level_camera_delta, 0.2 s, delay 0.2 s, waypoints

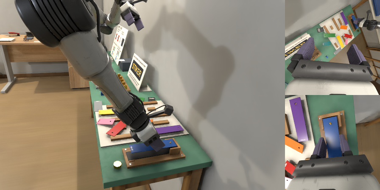R 73 425 535, 58 80 18, 29 0 -96, 39. L -29 94 1048, 45 74 -50, -44 -30 -84, 94. Base. Camera 465, 3 42 91, 100 -6 0

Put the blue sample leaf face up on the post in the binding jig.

R501516500499500499490 L500500500500499500500 B500500500
